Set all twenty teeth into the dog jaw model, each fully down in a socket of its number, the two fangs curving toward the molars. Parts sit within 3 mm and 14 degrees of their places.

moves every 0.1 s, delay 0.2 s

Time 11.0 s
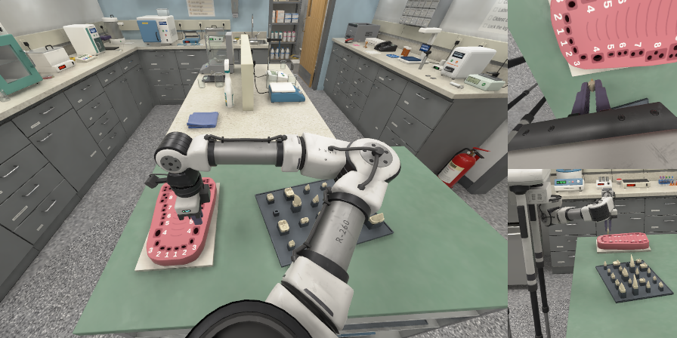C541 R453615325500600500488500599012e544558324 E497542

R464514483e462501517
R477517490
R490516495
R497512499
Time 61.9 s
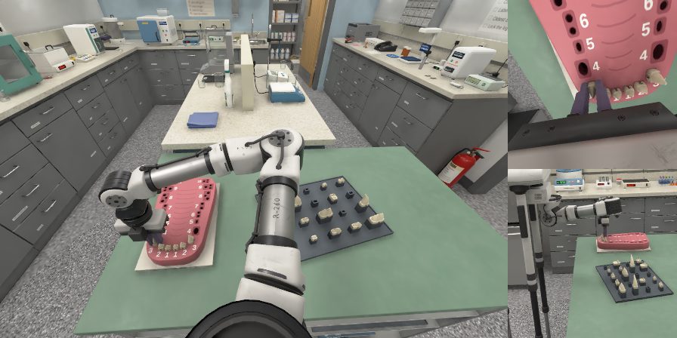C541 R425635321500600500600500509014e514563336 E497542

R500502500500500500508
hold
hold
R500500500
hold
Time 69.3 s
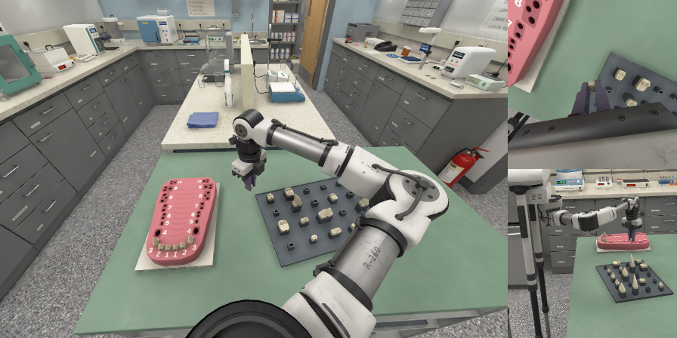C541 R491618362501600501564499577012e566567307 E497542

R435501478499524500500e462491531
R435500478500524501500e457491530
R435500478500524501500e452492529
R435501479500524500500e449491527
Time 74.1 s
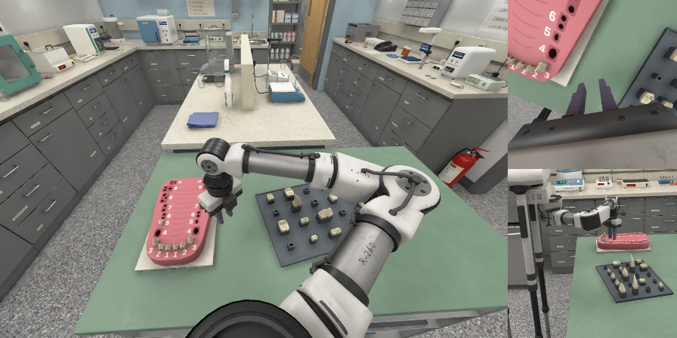C541 R484622334500600500558500581025e572568300 E497542

R573501495500468499500
R572501495500468499500e522514437
R572503496500468499500e516513440
R570507496500470499500
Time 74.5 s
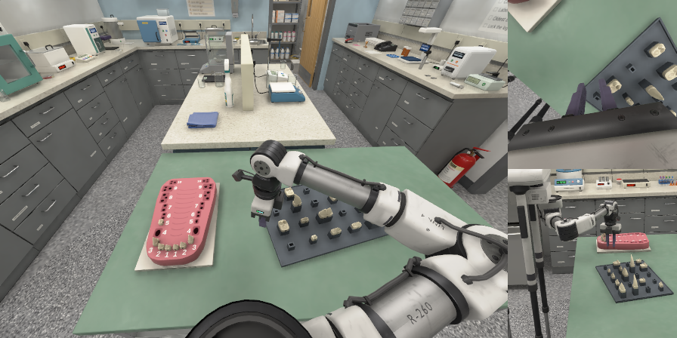C541 R513622332500600500517500599025e585575273 E497542

R565513496500473499500
R549520497500481499500e503513465
R531524498500490499500e501511478
R514522500e500510490
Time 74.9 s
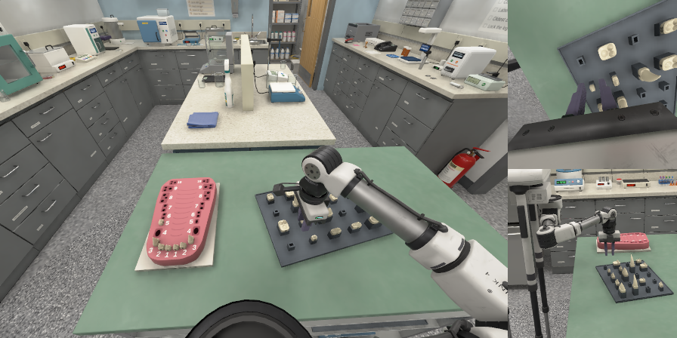C541 R538625331500600500481500598025e589580257 E497542

R504516500e500508496
R500508500
hold
hold
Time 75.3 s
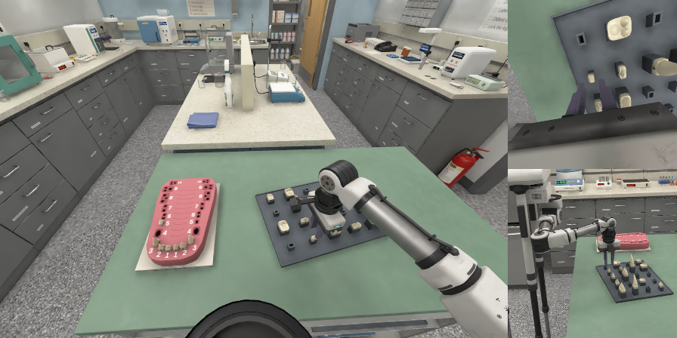C541 R546634331501600500472500596025e589585251 E497542

R501507500
R502514499501500500500
R502519499
R501518499
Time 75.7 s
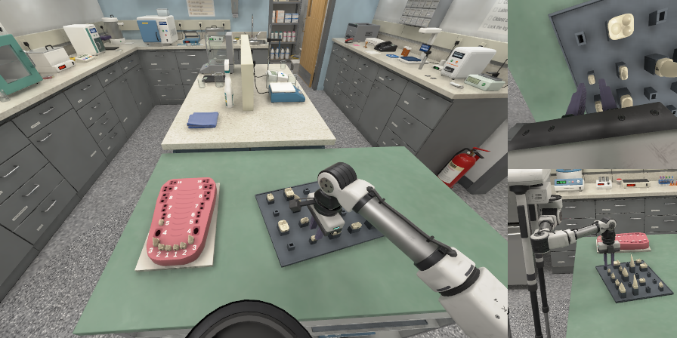C541 R546636331501600500472500596025e589585251 E497542

R500515500
R500510500
hold
hold
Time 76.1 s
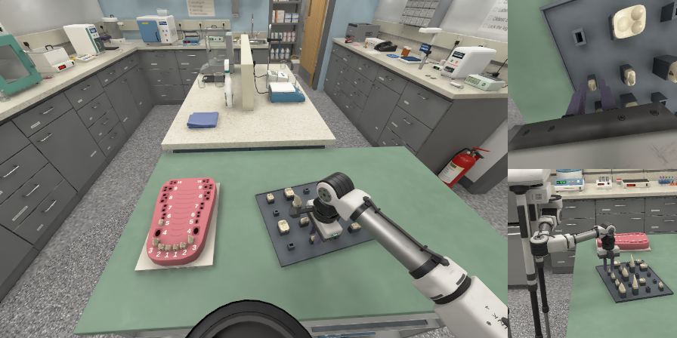C541 R547643331501600501472500596025e588589249 E497542

hold
R500500500500499500475
hold
hold
hold
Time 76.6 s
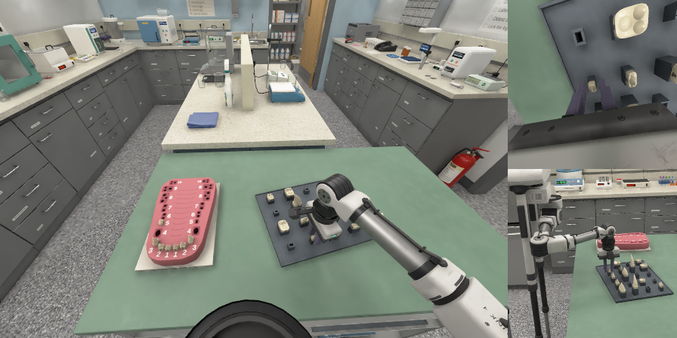C541 R547643330501600501471500596025e588590249 E497542

hold
hold
hold
hold
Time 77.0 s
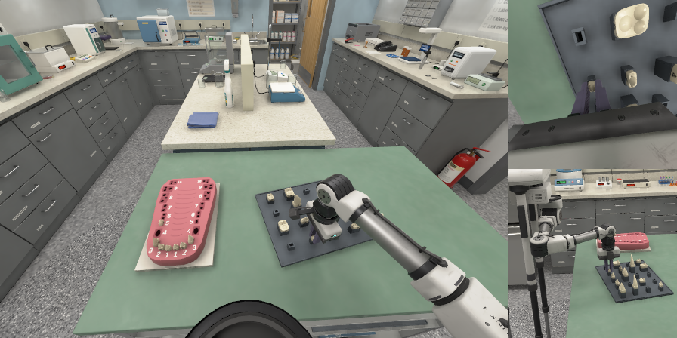C541 R547643330501600501471500596012e588590249 E497542

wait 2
R500489500
R499476500500501500500
R497462501500502500500e502479505
R491454501500506500500e502474509
R475456503500515500500e500474522
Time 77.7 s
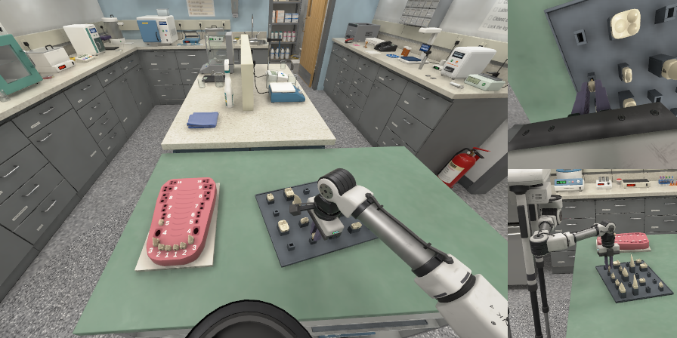C541 R547637330501600501472499596012e588588250 E497542

R457466505499525501500
R443478507499532501500e495477545
R438488507500535501500e491477549
R436494507500535500500
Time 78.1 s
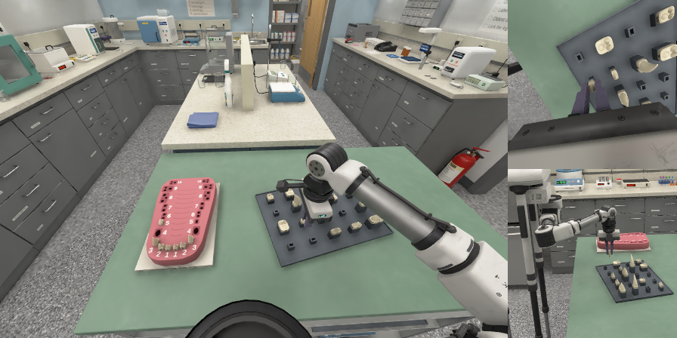C541 R531620332501600501503499600012e588575263 E497542

R435498507500535501500
R435500507500536501500e477484558
R436500507500536501500e471481557
R436500507500536501500e465482557
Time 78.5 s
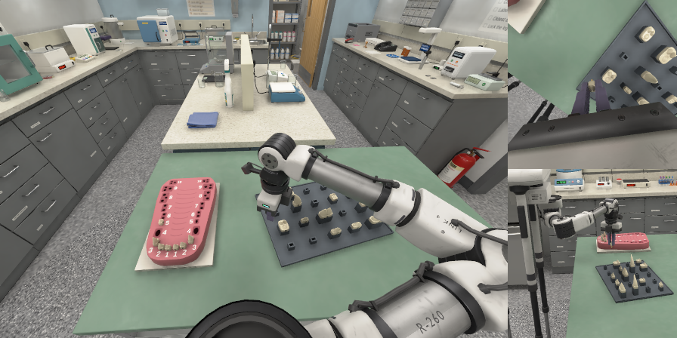C541 R504618335501600501550499586012e580567285 E497542

R436501508500536501500e460483555
R435501509500536501500e455484553
R436502508500535501500e450486549
R437505508501534500500e448490545
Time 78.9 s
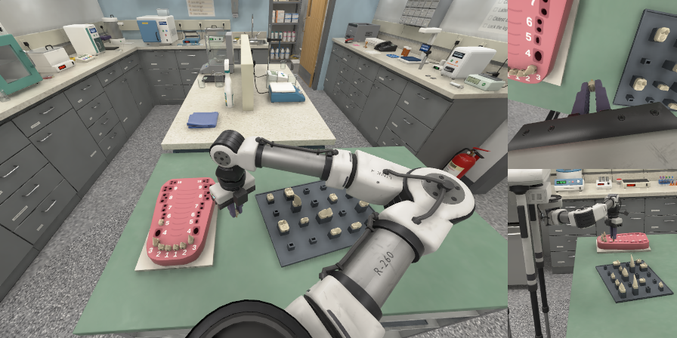C541 R478618337501600500586499551012e564560308 E497542

R440509507501531500500e448492539
R453514506500522501500e457499529
R468517504500512501500
R485517503
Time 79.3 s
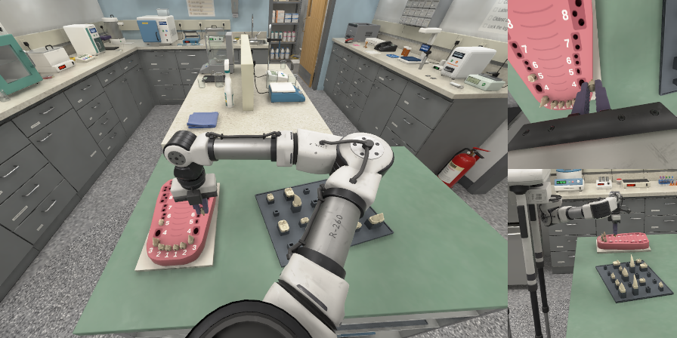C541 R454622339501600500599499513012e543557324 E497542

R495514501
R500508500
R500503500
hold
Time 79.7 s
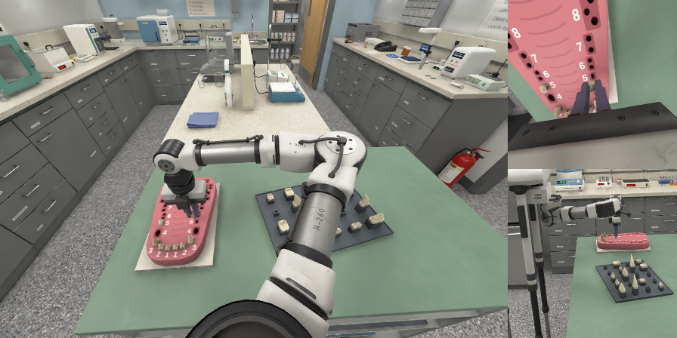C541 R450627340501600500600499509012e540559327 E497542

hold
R501507501500501500500
R502513502
R501516501
R500515500
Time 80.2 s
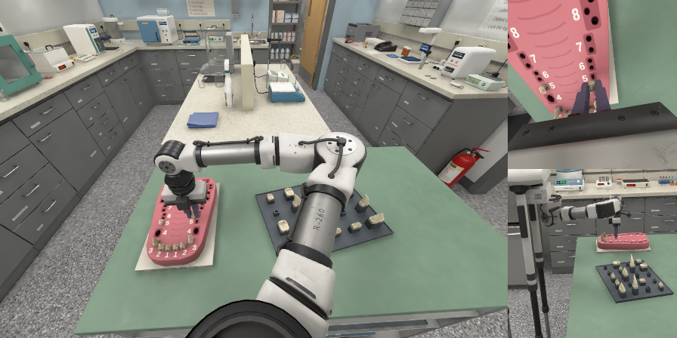C541 R450629340501600500600499508012e540561327 E497542

R500514500
R500511500
R500507500e500500500
hold
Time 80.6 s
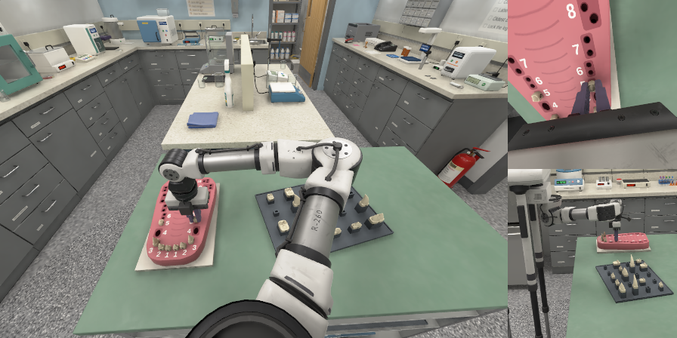C541 R450635340501600500600499508012e540564328 E497542

hold
hold
R500502500500500500510
R500502500500500500508
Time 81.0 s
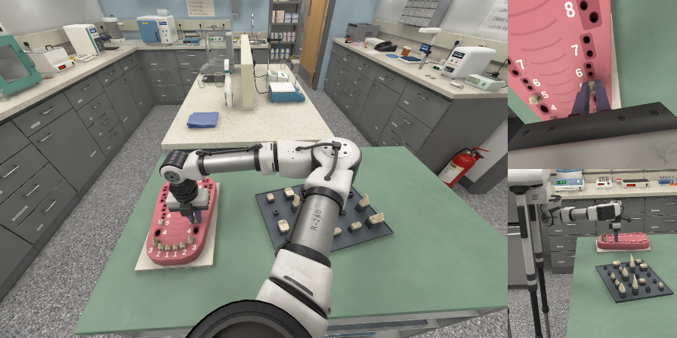C541 R450635340501600500600499508012e539563328 E497542

hold
hold
hold
hold
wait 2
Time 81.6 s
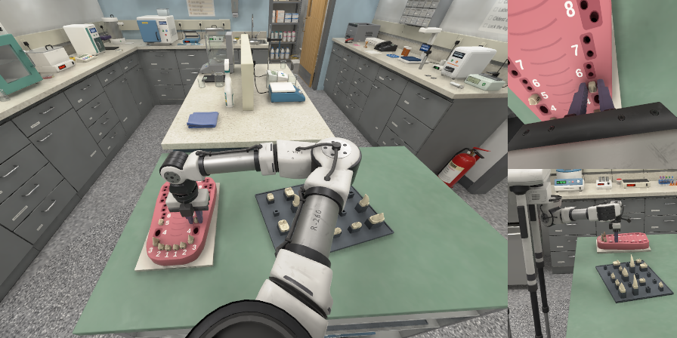C541 R450636340501600500600499508020e539563328 E497542

R500490500
R502479501500499500500
R509464501500493500500
R519457501500485500506e518481485
R533460502500476500500e531485477
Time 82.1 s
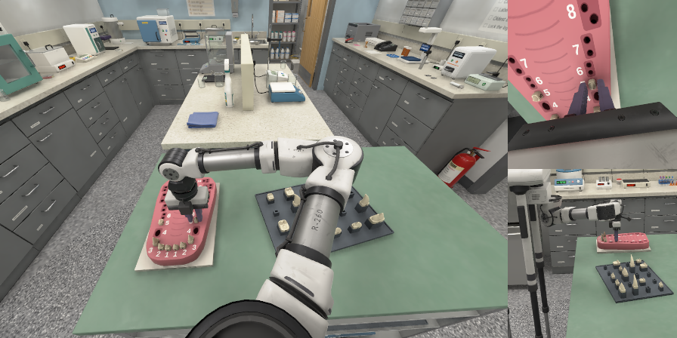C541 R451630340500600500600499509020e541560326 E497542

R546470502500470500500e539495471
R555482502500468500500e544506466
R558489503500467500500e544511463
R559495503499467499500e541514462
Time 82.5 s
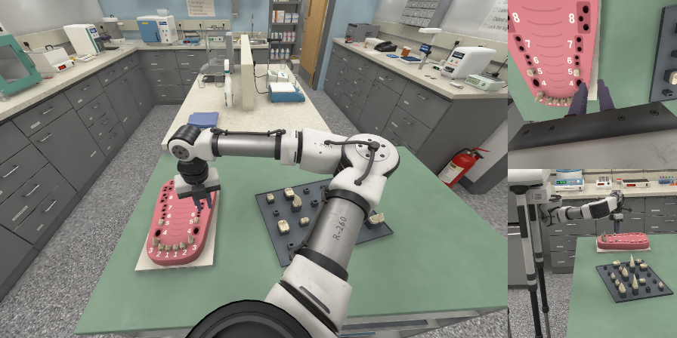C541 R463617341500600501593500538020e551557319 E497542

R560498503499466499500e538516460
R560500503500466499500e534517459
R560500503500467499500e531517458
R559500503500467499500e526515459
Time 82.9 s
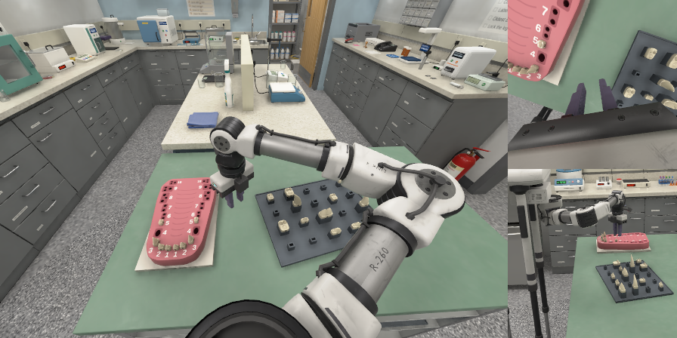C541 R487613343500600500566500575026e569562303 E497542

R559501503500466499500e522515460
R560502503500466499500e519512460
R559503503500467500500e514498461
R558505503500469499500e512497463
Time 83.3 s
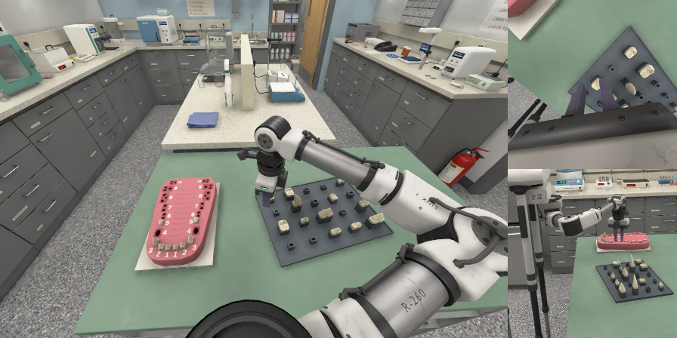C541 R515613345501600501518499598026e582570282 E497542

R554508502500472499500e509503469
R541514502500481499500e506510479
R527518502500490500500
R512517501500496500500
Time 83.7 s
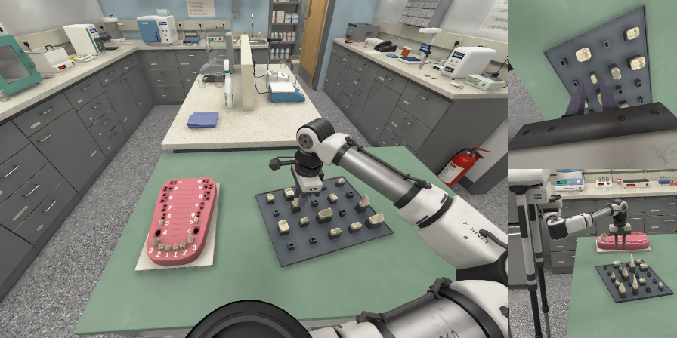C541 R535615346501600500481500598026e586570271 E497542

R504512500
R500507500
hold
hold
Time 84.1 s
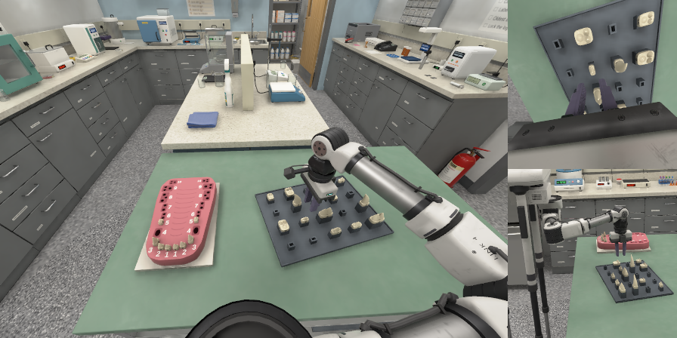C541 R542621346501600500472500596026e587574268 E497542

hold
R500509500
R499519500
R499528500
R499532500e500514499
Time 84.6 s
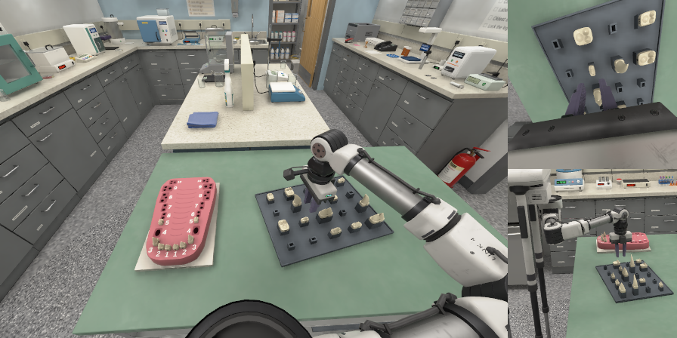C541 R542623347501600500472500596026e587575268 E497542

R499532499500499500500e500514498
R499528500e500513498
R499521500e500509499
R500514500e500506499
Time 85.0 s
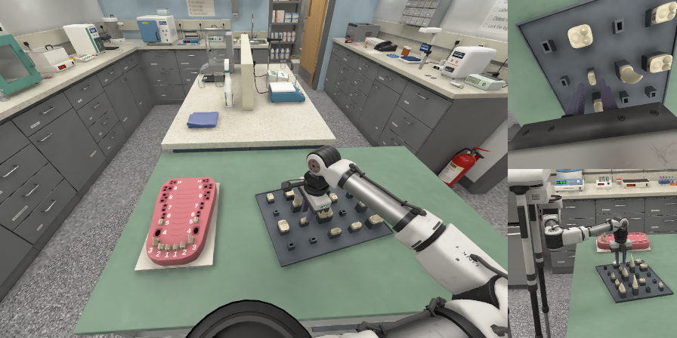C541 R542638346501600500472500596026e587583267 E497542

R500506500
hold
hold
R500500500500500500474
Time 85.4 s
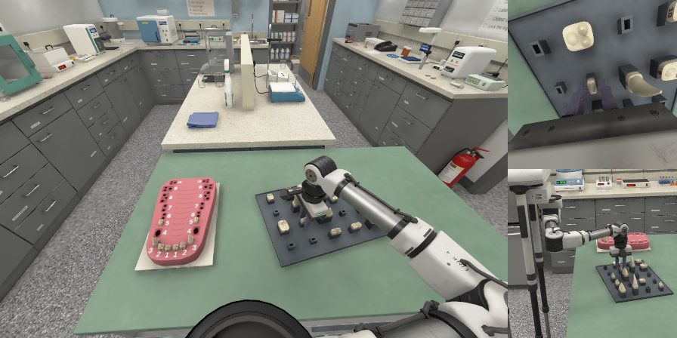C541 R542642346501600500471500596026e587585267 E497542

hold
hold
hold
hold
hold
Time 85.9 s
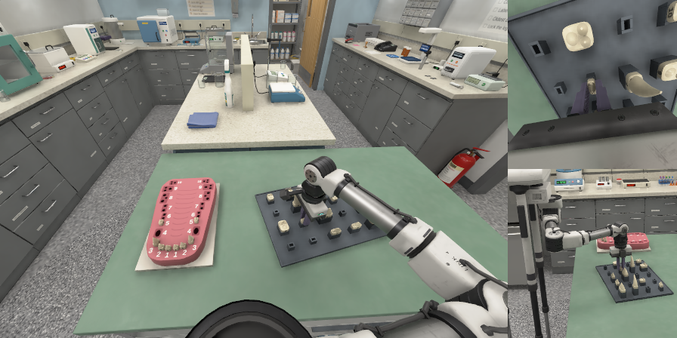C541 R542642346501600500471500596013e587585267 E497542

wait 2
R500489500
R500477500
R497462500500502500500
R492454500500506500500
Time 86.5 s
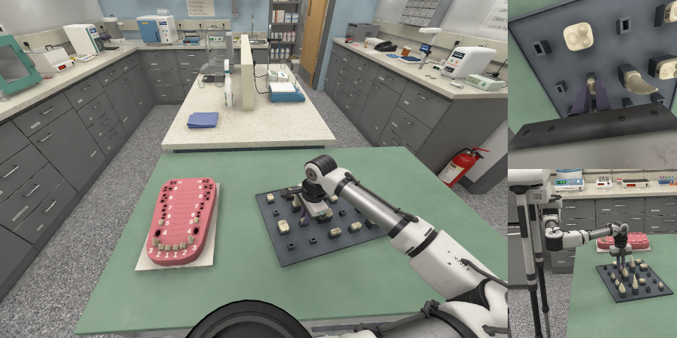C541 R542638346501600500471500596013e587583267 E497542

R476456501500516500500e497474514
R459466501500526500500e493475525
R446478502500532500500e489478534
R441487502500534500500e486484539
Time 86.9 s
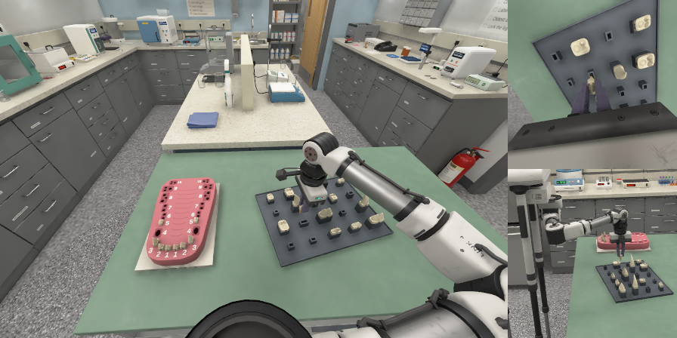C541 R535622347501600501486499599013e586576270 E497542

R439495502500535501500e482486542
R439498502500535501500e479487543
R440499501500535501500e474486544
R439500501500536501500e471487544
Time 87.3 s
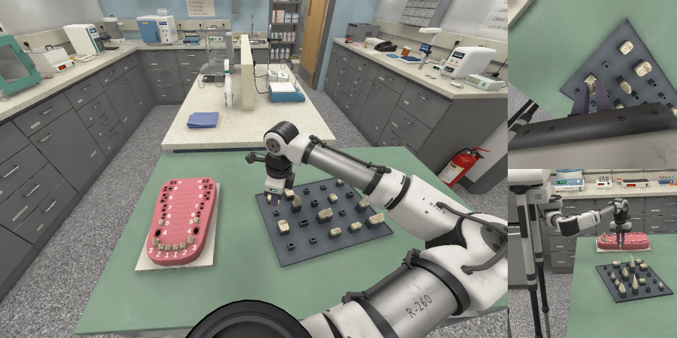C541 R511618347501600501534499594013e581568285 E497542

R439500501500536501500e467487544
R439500502500535501500e463487543
R440501502500535500500e459487542
R440503502500535500500e457488539
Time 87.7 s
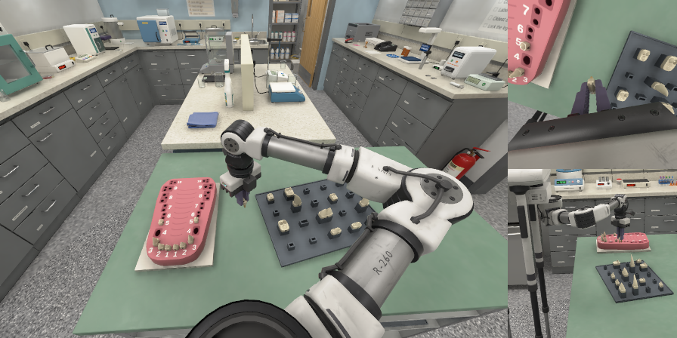C541 R486617347501600500575499567013e569562303 E497542

R440504502500535501500e454491536
R443508502501532501500e455495532
R455513502501522501500e462501525
R469517501501512500500e474505517
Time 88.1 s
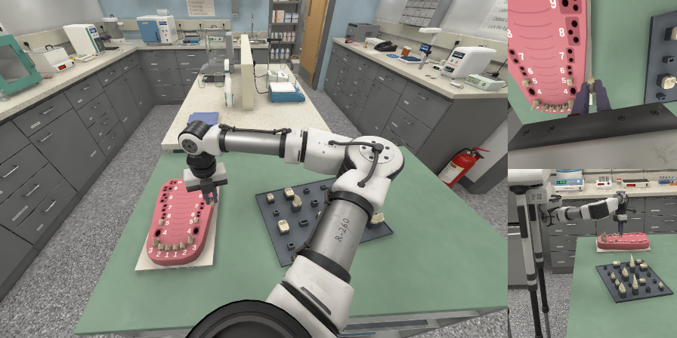C541 R461619347501600500597499524013e551557319 E497542

R485517500500505500500e488508509
R495513501e496506504
R500508501
hold
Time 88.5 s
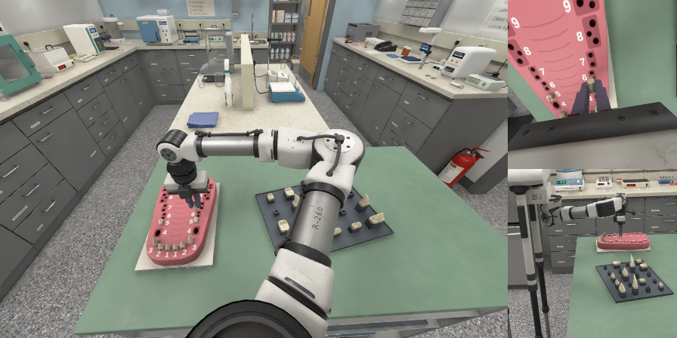C541 R450626347501600500600499508013e538559327 E497542

hold
hold
R501506499500500501500
R501513499
R501517499
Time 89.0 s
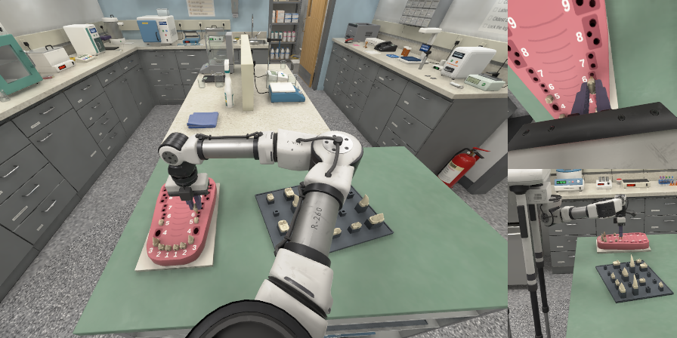C541 R450627347501600500600499508013e538559327 E497542

R500516500
R500514500
R500512500
R500507500
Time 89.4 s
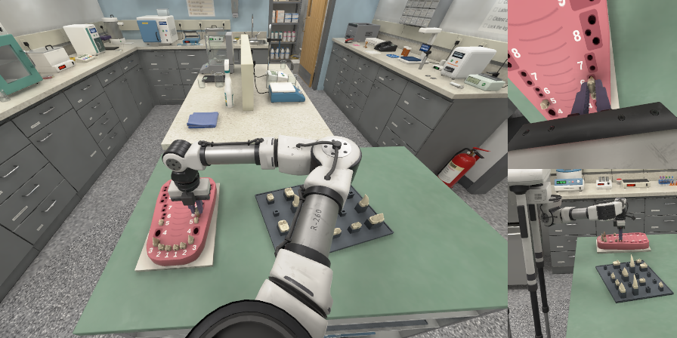C541 R450632347500600500600500508013e539563328 E497542

hold
hold
R500502500500500500510
R500502500500500500508
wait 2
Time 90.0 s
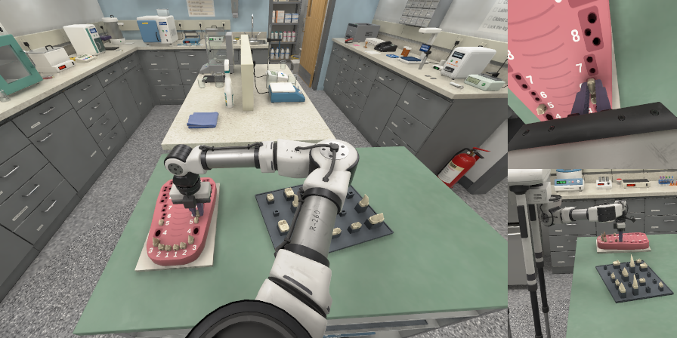C541 R450635347500600501600500508013e539565328 E497542

hold
hold
hold
hold
R500490500e501491498
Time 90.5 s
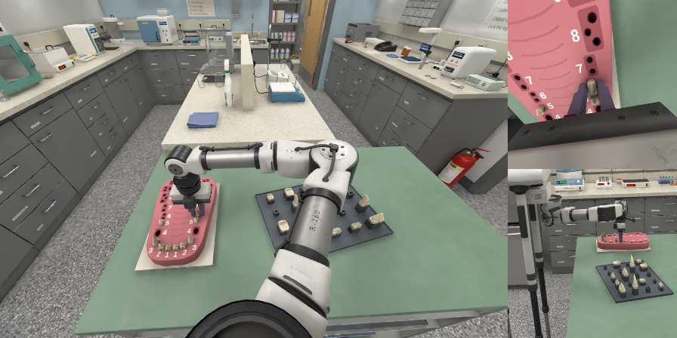C541 R450636347500600501600500508021e539565328 E497542

R501478500
R507469502500498500500
R517468506500496500505
R536473512500490500500e527490481
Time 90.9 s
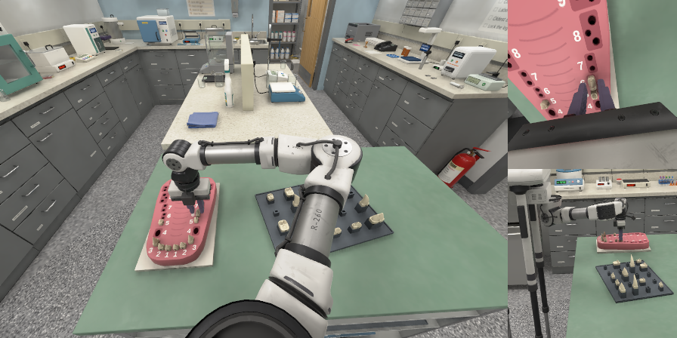C541 R451628347500600501600500509021e540560327 E497542

R552481517500484500500e537496474
R563489520499478500500e541503470
R566495521499476500500e539508469
R566498522500475500500e536510469
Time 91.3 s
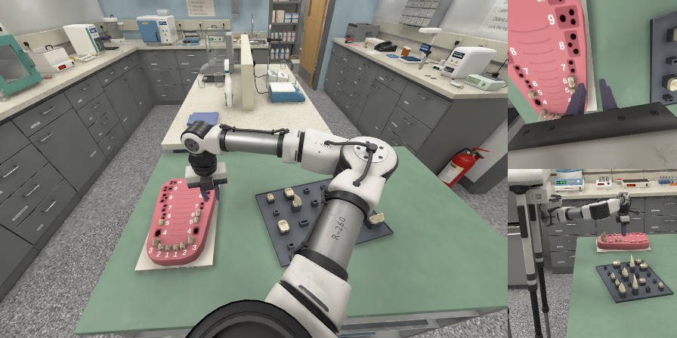C541 R467620353500600501597500525026e549558320 E497542

R566500521501474499500e531510470
R567500521500474499500e527508471
R567500521500474499500e523508473
R566500522500474500500e518509478
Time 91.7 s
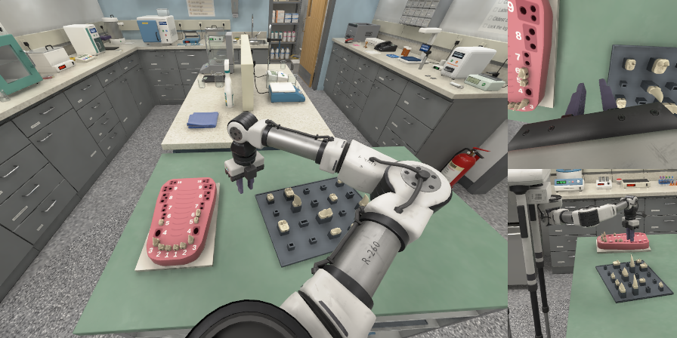C541 R494619362500600500582500557026e565562308 E497542

R566501522500474500500e516509479
R567501522500474499500e512507483
R567500522501474499500e509506487
R566500522501474499500e506505491
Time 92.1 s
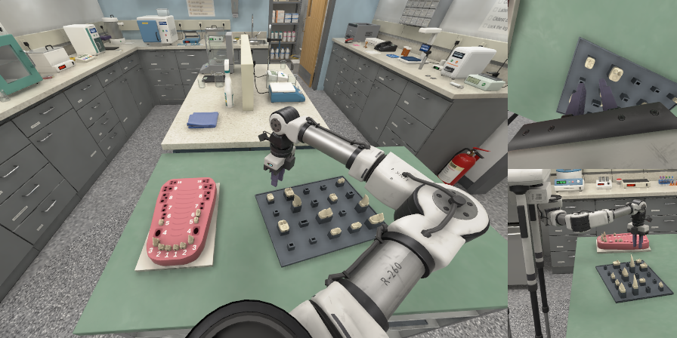C541 R524619372500600499553501585026e574566296 E497542

R567500522500474499500e503503495
R566501522500474499500e500503500
R567501522500474499500e497503506
R566503522501474499500e495504509
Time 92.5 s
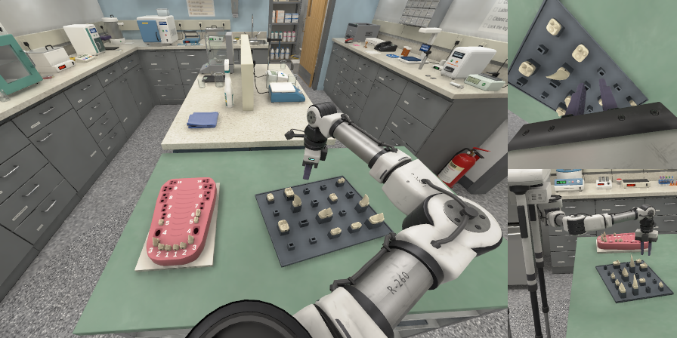C541 R548619380500600499523501597026e576568294 E497542

R565506522501474499500e491504517
R562513521500476499500e487509520
R556520519500480499500e484512525
R539527514501487499500e487512520
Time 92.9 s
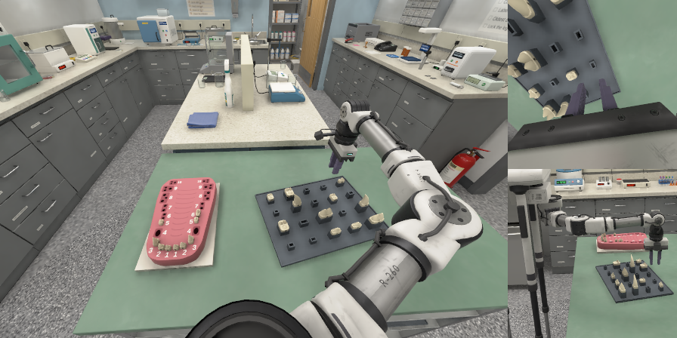C541 R575621389500600499487501599026e574570298 E497542

R521529508501494499500
R507523504
R501515503
R500508501
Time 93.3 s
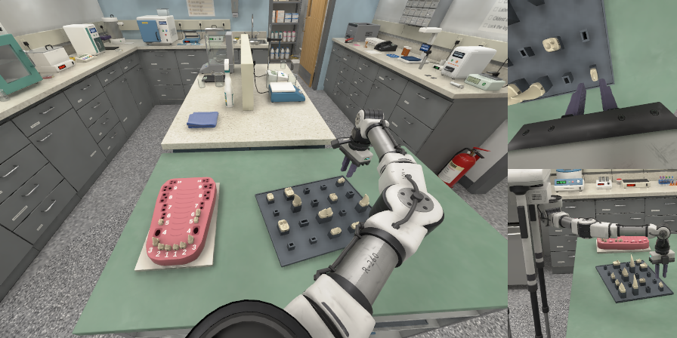C541 R589632394500600500472501596026e568575306 E497542

hold
hold
hold
R497509501
R496518502501499500500
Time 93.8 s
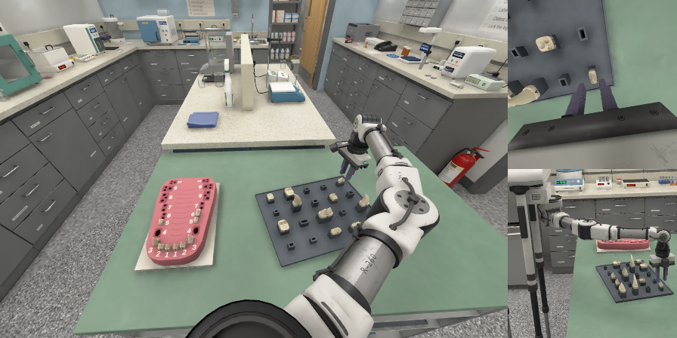C541 R589634394501600500472500596026e568577306 E497542

R496521501
R498516500
R500509500
hold
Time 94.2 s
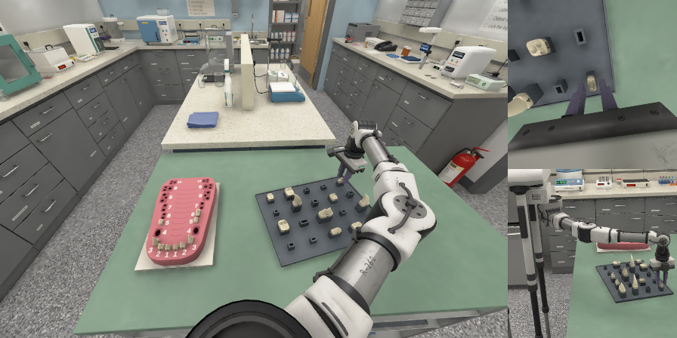C541 R588640395501600501471500596026e568580305 E497542

hold
R499500500500500500474
hold
R500500500
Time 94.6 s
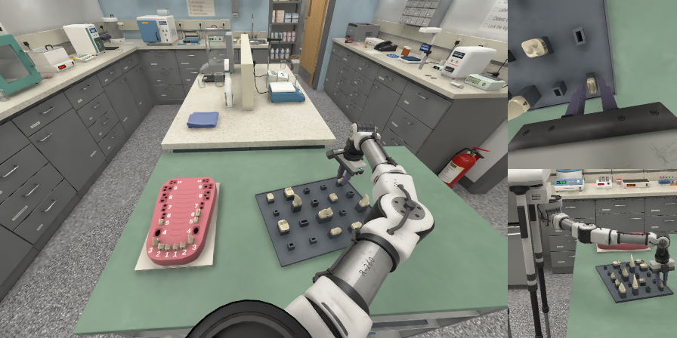C541 R588642395501600501471500596026e568581306 E497542

hold
hold
hold
hold
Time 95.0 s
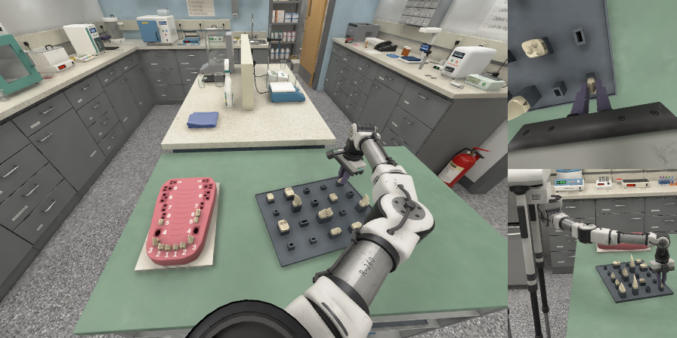C541 R588642395501600501471500596013e568581306 E497542

hold
R500489500
R500477500
R498462499
R492455498500502500500e502474498
R475457493500506500500
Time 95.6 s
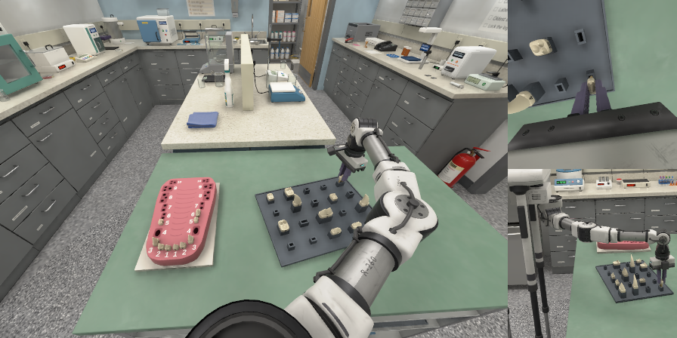C541 R587634395501600501471500596013e569577305 E497542

R457466488499511501500
R443478484499516501500e511489482
R435487482500520501500e510491484
R431495480500522501500e508495487
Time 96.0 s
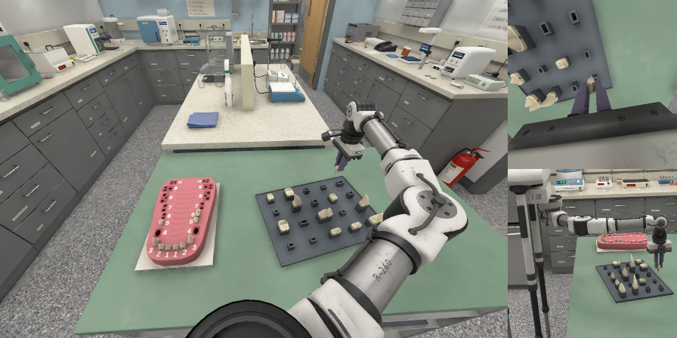C541 R576620391501600501482500598013e572571301 E497542

R431498480500522501500e504496493
R431500481499522501500e499497501
R431500481499522501500e496497506
R430500481499523501500e494497509
